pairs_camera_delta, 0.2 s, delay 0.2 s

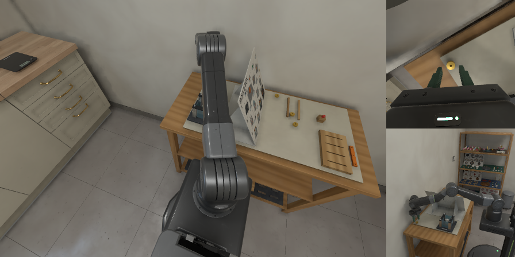R 110 -359 1058, 0 57 82, 72 58 -39, 41. Base. Camera 728, 0 -57 -82

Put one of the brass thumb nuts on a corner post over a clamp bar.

position x=-1 y=+11 z=+15 rotation rx=-0.1 ry=+1.1 rz=+1.5 | base forward=+0 left=+0 turn_left=+0.0
